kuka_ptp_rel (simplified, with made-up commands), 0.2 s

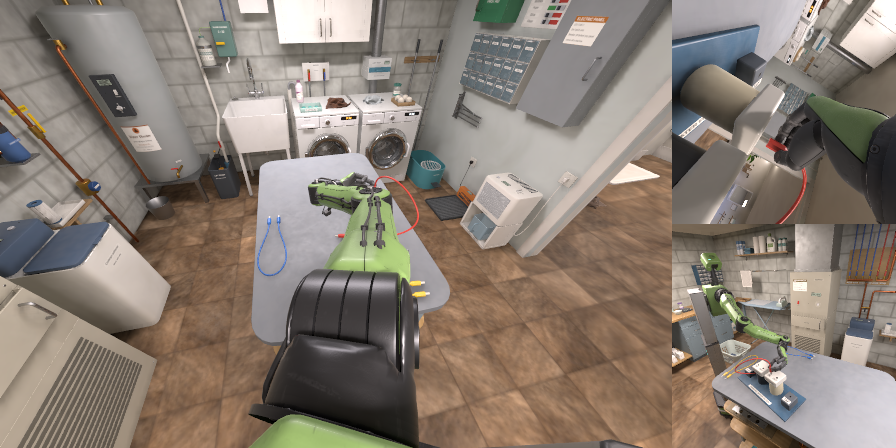R joints -13 69 53 -93 26, 86 -803 169, -98 -15 -12, 15 -99 -3, 10, tips 14 33 124, 24 58 125, 6 56 124, -10 43 56. Torso joints 784. Base. Head -77 44. Camera 68 -81 663, 16 -70 -69, -98 -22 0

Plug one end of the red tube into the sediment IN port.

PTP_REL {A1 -0.59, A2 -0.23, A3 0.44, A4 0.47, A5 0.48}
GRIP(0.0)
SET_index({index_x 0.5, index_y 0.9, index_z 0.4})
